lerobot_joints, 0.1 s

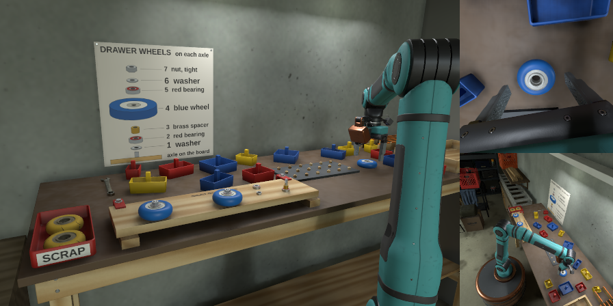R joints 51 4 100 0 75 -139, 460 -494 47, 0 0 -100, -100 4 0, 96. Base. Camera -185 670 345, 78 -58 -24, -59 -80 1
{"j1.pos": 51.1, "j2.pos": 4.5, "j3.pos": 100.3, "j4.pos": 0.1, "j5.pos": 75.3, "j6.pos": -138.8, "grip.pos": 87, "forward.pos": 0.0, "left.pos": 0.0, "turn_left.pos": 0.0}

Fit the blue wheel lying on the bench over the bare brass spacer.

{"j1.pos": 51.1, "j2.pos": 4.4, "j3.pos": 100.7, "j4.pos": 0.1, "j5.pos": 74.9, "j6.pos": -138.8, "grip.pos": 87, "forward.pos": 0.0, "left.pos": -0.1, "turn_left.pos": 0.0}
